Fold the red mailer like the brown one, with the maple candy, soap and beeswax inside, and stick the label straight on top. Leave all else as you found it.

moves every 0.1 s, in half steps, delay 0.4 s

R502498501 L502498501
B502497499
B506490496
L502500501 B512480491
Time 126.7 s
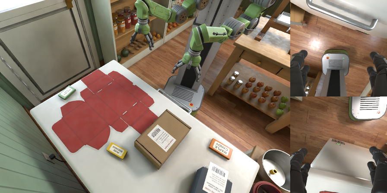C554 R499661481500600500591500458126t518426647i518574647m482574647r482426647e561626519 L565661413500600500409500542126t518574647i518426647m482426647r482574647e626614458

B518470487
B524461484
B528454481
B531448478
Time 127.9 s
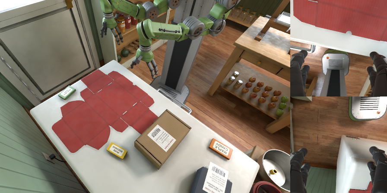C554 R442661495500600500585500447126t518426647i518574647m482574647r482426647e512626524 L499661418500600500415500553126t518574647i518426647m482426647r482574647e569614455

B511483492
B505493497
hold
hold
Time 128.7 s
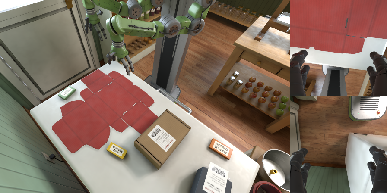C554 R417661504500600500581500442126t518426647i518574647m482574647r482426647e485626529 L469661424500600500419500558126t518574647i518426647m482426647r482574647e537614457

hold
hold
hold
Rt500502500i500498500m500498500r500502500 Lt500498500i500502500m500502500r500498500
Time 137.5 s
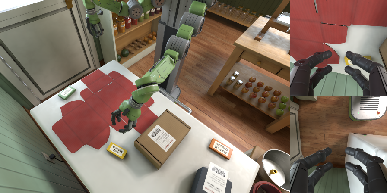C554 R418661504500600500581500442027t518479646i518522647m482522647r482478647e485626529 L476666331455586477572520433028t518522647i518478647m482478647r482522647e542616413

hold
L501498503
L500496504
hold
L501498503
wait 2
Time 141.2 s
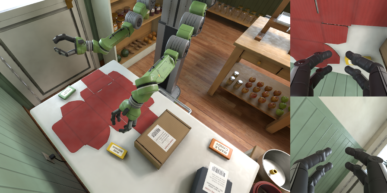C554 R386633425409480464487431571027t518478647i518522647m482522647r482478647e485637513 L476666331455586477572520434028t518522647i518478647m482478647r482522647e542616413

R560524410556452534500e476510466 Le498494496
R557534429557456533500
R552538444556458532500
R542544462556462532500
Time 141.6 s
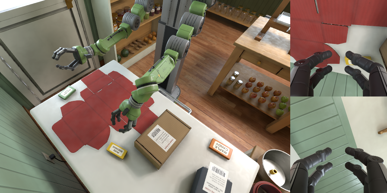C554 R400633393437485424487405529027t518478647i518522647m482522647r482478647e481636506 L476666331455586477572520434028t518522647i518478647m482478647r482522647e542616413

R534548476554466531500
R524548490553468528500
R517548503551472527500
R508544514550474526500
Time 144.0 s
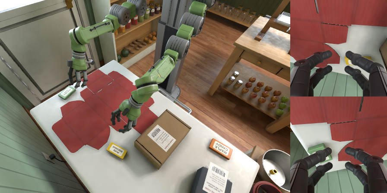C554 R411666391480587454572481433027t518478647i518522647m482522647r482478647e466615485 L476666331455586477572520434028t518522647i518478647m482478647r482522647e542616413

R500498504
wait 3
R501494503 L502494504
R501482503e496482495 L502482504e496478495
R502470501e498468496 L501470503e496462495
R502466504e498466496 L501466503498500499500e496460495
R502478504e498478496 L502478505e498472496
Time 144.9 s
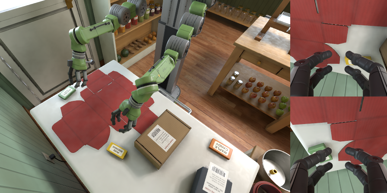C554 R411666391480587454572481433027t518478647i518522647m482522647r482478647e466615485 L476666331455586477572520434028t518522647i518478647m482478647r482522647e542616413

Le498486496
hold
hold
hold
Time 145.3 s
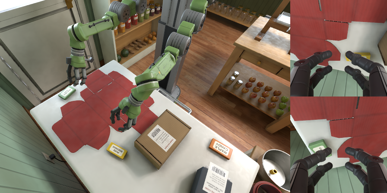C554 R411661391480587454572481433027t518478647i518522647m482522647r482478647e466610485 L476661331456587477572519433028t518522647i518478647m482478647r482522647e542611413

R502498504 L502496504
B497500500
B489499500
B481499500
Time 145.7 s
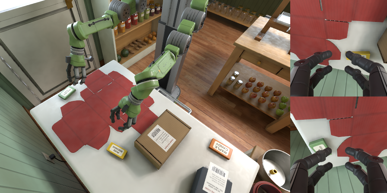C554 R411660391480587454572481433027t518478647i518522647m482522647r482478647e466609485 L476660331456587477572519433028t518522647i518478647m482478647r482522647e542610413

B481499500
hold
hold
hold
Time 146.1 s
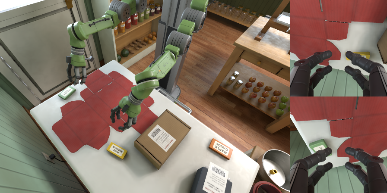C554 R412661392481587455572481433027t518478647i518522647m482522647r482478647e467609487 L476661332456587477572519433028t518522647i518478647m482478647r482522647e543610415

hold
hold
hold
hold
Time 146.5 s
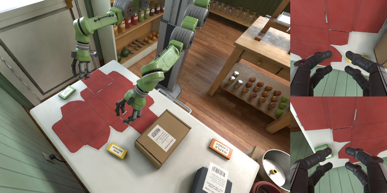C554 R416659399480586454572481433027t518478647i518522647m482522647r482478647e470609491 L481658339455586476572519433028t518522647i518478647m482478647r482522647e546610419

hold
L502498504
hold
R499512497 L499512497
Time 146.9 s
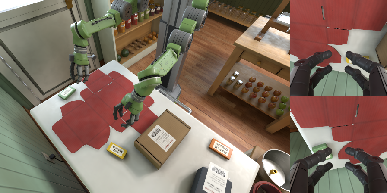C554 R414661396481587455572481433027t518478647i518522647m482522647r482478647e470609490 L479661336456587477572519433028t518522647i518478647m482478647r482522647e546610419

R502542497 L503542499
R505568496 L507566499
R505574496 L507572499500498500500
R504564498500498500500 L507562499
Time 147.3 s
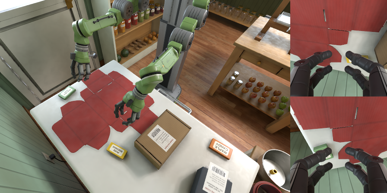C554 R415660397480587454572481433027t518478647i518522647m482522647r482478647e470609490 L480660337456587477572519433028t518522647i518478647m482478647r482522647e546610419

R503542499 L505544503
R501526503 L503526502
R501518503 L502516504
R502516504 L503514506
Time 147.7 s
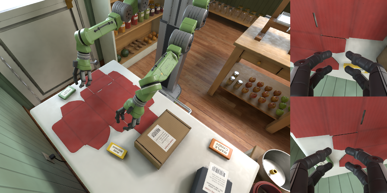C554 R415673395481587455572481433027t518478647i518522647m482522647r482478647e469613489 L480673336456587477572519434028t518522647i518478647m482478647r482522647e546611418

R503516502t500498501 L502514508t500502501
Rt501497501
Lt501503501
Rt501496502 Lt501504501
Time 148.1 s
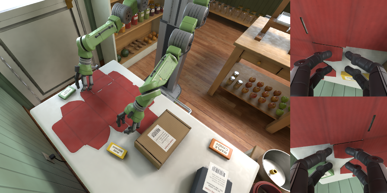C554 R415679395481587454573481434026t518480646i518522647m482522647r482478647e469615488 L480679335456587476573519434026t518520646i518478647m482478647r482522647e545609416

R505514503
R510508503t501495502 L499508513t502505502
R516506509t501495502 L502504524
R520506525499498497500 L515504543502498501500
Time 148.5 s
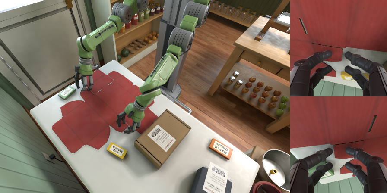C554 R415679395480587454573482434026t518480645i518522647m482522647r482478647e469615488 L480679335456587476573518434026t518520646i518478647m482478647r482522647e545608416

R522506542499496497500 L526506560502496501500
R522506551500494500500 L530506570502494501500
R520506550500494500500 L529506567
R516506548501496498500 L526508563503496499500
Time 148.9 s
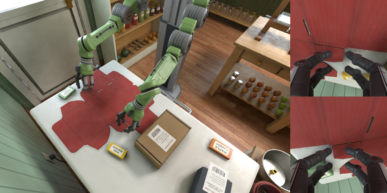C554 R417679395481587454573481434028t518478646i518522647m482522647r482478647e470615489 L480679337456587476573518434029t518523647i518478647m482478647r482522647e546612418

R515508547501496498500t501497501 L524508559503494499500t501501500
R516508546501494498500 L524508559504494500500
R517506547501494498500 L526508560503494502500
R519506548501494498500 L526508560502494501500t500500501
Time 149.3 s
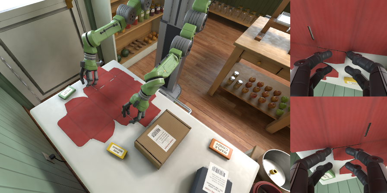C554 R421679405482586453575481437028t518478647i518522647m482522647r482478647e474620498 L486679350457586474575518436029t519523647i518478647m482478647r482522647e552628431

R516508548501494498500 L527508561503496499500
R516508548501494498500 L526508563503496499500
R518502545502492501500t501497501 L520504555503494499500t501500500
R521484540507486508500 L506498533505496496500
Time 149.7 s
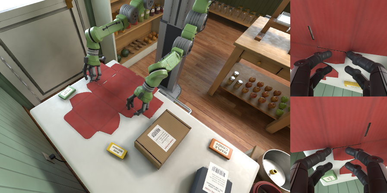C554 R424679414484586452578481440028t518478647i518522647m482522647r482478647e478624506 L492679361458586472578519440029t519523647i518478647m482478647r482522647e558636442

R527468538513476517500 L492490514506500494500
R541466546519464527500t500501499 L486482504506502494500
R557476558522456533500t499503499 L484482505507500492500t499500500
R567482563524452534500 L473488512510502487500
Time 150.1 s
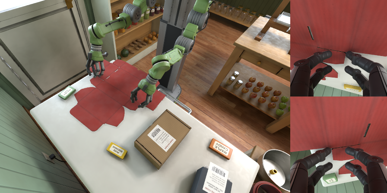C554 R427678423486587452581483445030t519476647i518522647m482522647r482478647e482626514 L496679373460587471580518443028t518522647i518478647m482478647r482522647e563641453

R574486565521450535500 L462494518510502483500
R583494565514448536500 L459498520511502481500
R593500564508446539500 L457500519513502482500
R599504565502448540500 L458500518513502482500
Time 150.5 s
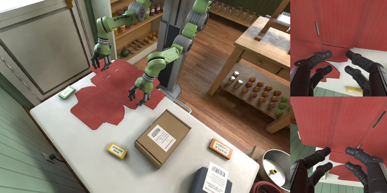C554 R437673433479589460594508468029t519477647i518522647m482522647r482478647e490626522 L493677374465591476581516444028t519522647i518478647m482478647r482522647e560639451

R603508565501450539500 L460500519513502482500
R604508564501450542500 L459500520513502482500
R603510561502452545500 L460502519512502484500
R600518554504452546500 L463508516509502484500
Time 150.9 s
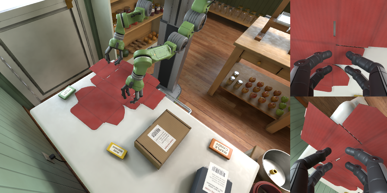C554 R455672447469585458593537507028t518478647i518522647m482522647r482478647e502629540 L484677378478596485582510443028t518522647i518478647m482478647r482522647e550631445

R590530540504456546500 L467514514508502486500
R569552509502464540500 L470516513510502487500
R545560486503472531500 L475514511509502489500
R523538488502484517500 L488508505
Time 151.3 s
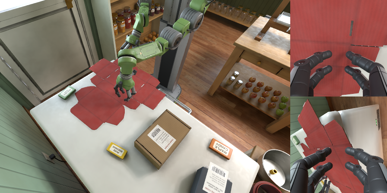C554 R477674460460575447568563537028t518478647i518522647m482522647r482478647e504630568 L475678382491599494582504443028t518522647i518478647m482478647r482522647e538621439

R511512497 L499500502
hold
hold
hold
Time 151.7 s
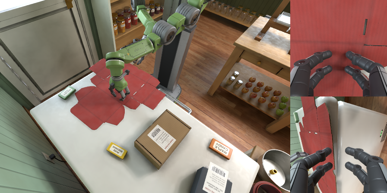C554 R489684460455564438538576552028t518478647i518522647m482522647r482478647e491634572 L469681385501600500581499442028t518522647i518478647m482478647r482522647e528611435

L502500501
hold
R503500499 L503500499
R503500499
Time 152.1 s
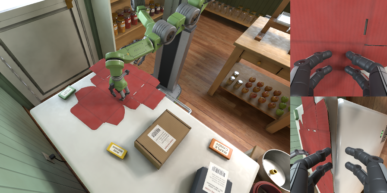C554 R489684460455564437537577552028t518478647i518522647m482522647r482478647e490635571 L469681385500600500581500442028t518522647i518478647m482478647r482522647e527610435

hold
hold
R492500486500502500500 L502504501
R480500470e528524484 L500510500e497496498
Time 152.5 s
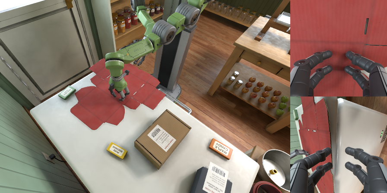C554 R489685460456564438537577552028t518478647i518522647m482522647r482478647e490635571 L469681384500600500581500442028t518522647i518478647m482478647r482522647e527610435

R478498462500502500500 L500514500
R479500465 L502520501
R483500470 L502526501
R485502478 L500532500502502501500i500499501
R490500485 Lt500499500m500499501
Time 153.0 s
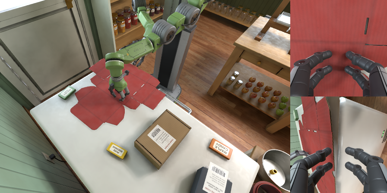C554 R487685457455564438538577552028t518478647i518522647m482522647r482478647e493637569 L469682384500600500581500442028t518522647i518479646m482479646r482522647e527610434

L502532501
Lm500498501
R498502496 Li500498501
Lt499499500r500501501
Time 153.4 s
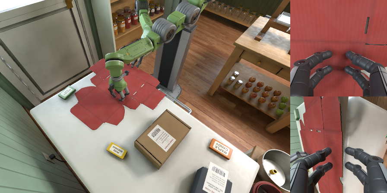C554 R483684451455564438538577552028t518478647i518522647m482522647r482478647e498639565 L468682384500600499581500441028t519522646i518479646m482479646r482522646e526608434

hold
R497502494 Lm500497501
R495504493 Lt500497500i500503500m500503500r500496500
R495504493 Lt500493498i500510497m500510497r500489497
Lt500489496i500516494m500517494r500483494
Li500514495m500514495
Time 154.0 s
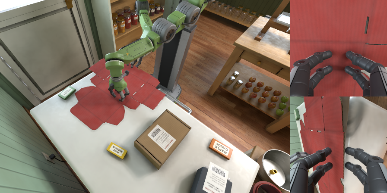C554 R483684451454564438538577552028t518478647i518522647m482522647r482478647e498640565 L468682384500600499581500441028t519522646i518479646m482479646r482522646e526608433

Lt500495500i500505499m500504499r500495499
Rt500503500i500497500m500497500r500503500 Lt500504504i500495503m500494503r500505503
R499498502t500506500i500495500m500495500r500505500 Lt500507505i500491504m500491504r500508504
R496498502i500495500r500505500 Li500491504m500491504r500509504
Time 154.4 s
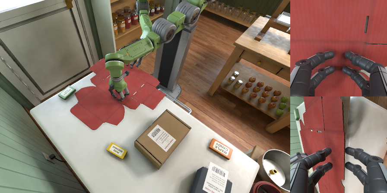C554 R482685450454564438538577552028t518478647i518522647m482522647r482478647e498640564 L469682384500600499581499441015t519517644i518487643m482487643r482513644e526608433

Rt500506500i500495500m500495500r500505500 Lt500507504i500491503m500491503r500509503
Rt500506500i500495500m500495500r500505500 Lt500507503i500492503r500508503
R499500497t500506500i500495500m500495500r500505500 Lt500507503i500492503m500492503r500508503
Rt500506500i500495500m500495500r500505500
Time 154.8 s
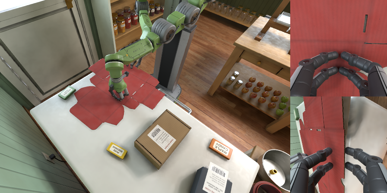C554 R482685450455564438538577552023t518481647i518520647m482520647r482480647e498640564 L468683384500600499580500441005t519512642i518491642m482491643r482509643e526608433

Rt500501500i500495500m500495500r500505500 Lt500507503i500492503r500508503
Ri500495500m500495500r500505500 Lm500493503
Ri500499500m500499500r500503500
R499498497t500516493i500481491m500482491r500519491 Lm500492503
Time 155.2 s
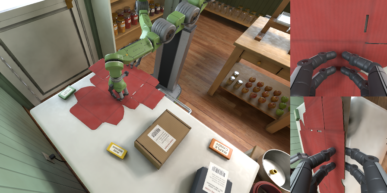C554 R482685450455564438538577552010t518488647i518514647m482514647r482486647e498640565 L468682384500600499581500441010t519514643i518488643m482487644r482512644e526608433

R497482494t500528484i500465477m500465477r500536476 Lt500507503i500492503
R493464489504500498500t500534476i500455463m500455463r500546461
R488460481516500488500t500531478r500544463
R484464475528500479500i500457466m500457466r500542465
R484470471536500472500t500529480r500541466
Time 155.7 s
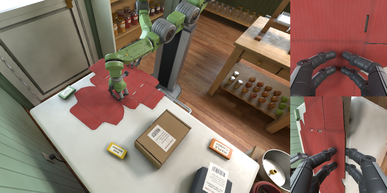C554 R482684450455564438538577552003t518491646i518510647m482510647r482490647e498640565 L468682384499600499581500441011t519514643i518487643m482487644r482513644e526608433

R484476468540500470500m500458467
R483482465541500468500 Lm500494502r500506502
R483486465543500469500
R483488465543500469500
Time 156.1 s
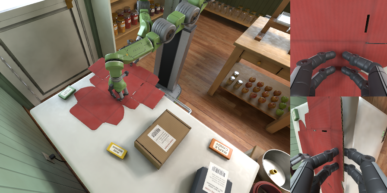C554 R480677448460573445543568559000t518495644i518507645m482508645r482494645e501638559 L468682384499600499581500441013t519514644i518486644m482486644r482514644e526608433

R482490467541502468500
R480494466541502468500i500459468m500459469r500540467e462462380 Le503508502
R480498463540500470500
R475506458532500477500
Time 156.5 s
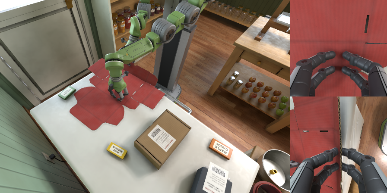C554 R477674444478593471555537575000t518495645i518507644m482507644r482495645e502633536 L468682384499600499581500441013t518515644i518486644m482485644r482515644e526608433

R474516457523502483500
R475528458519502488500t500530479i500461471m500461471r500541466
R479534465516502488500
R486528476508502493500t500533477i500461470m500460470r500542464
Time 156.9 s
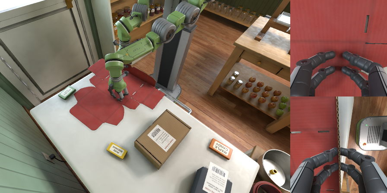C554 R473672439500600501559500581000t518494645i518506644m482506644r482494645e494624511 L468682384499600499581500441013t518515644i518486644m482485644r482515644e526608433

hold
R498518492496502502500
hold
R498512495494502506500
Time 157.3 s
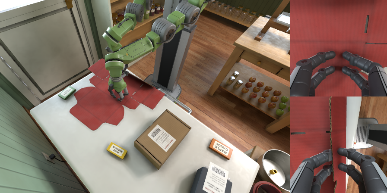C554 R468675432512598517557479579000t518492646i518506643m482506643r482492647e486616493 L468682384499600499581500441014t518515644i518485644m482484645r482516644e526608433

R502482501484500512500
R504448509477500517500
R502420504478500515500
R498410495487500511500
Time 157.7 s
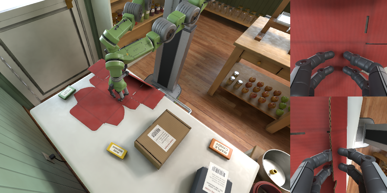C554 R468675431514597519556476579000t518492646i518506643m482506643r482492647e485614491 L468682384499600499581500441018t518517644i518483645m482482645r482518645e526608433

R489414480
R479420468497502501500
R470430455 L508530509
R464438445
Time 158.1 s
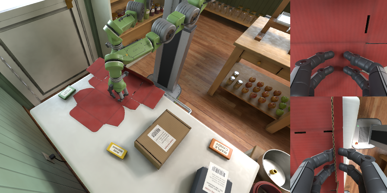C554 R468666433506599509557489582000t518493646i518505643m482506643r482494646e489615499 L467682383499600499581500441018t519517644i518483645m482482645r482518645e526608433

R458450440i500461469m500460468r500541465
R457462439
R473480459
R491500488
